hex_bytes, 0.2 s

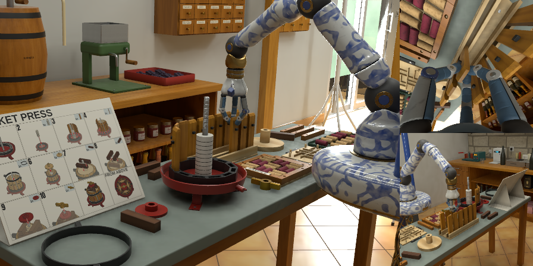R 129 428 1822, 0 100 0, -76 0 65, 6, tips 0 -19 146, 6 4 145, -5 4 145. Base. Camera 572, 1 25 97, 100 -4 0

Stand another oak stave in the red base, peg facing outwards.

800800800800800800FFF8008008007E07F17E681D7EF7E5800800800
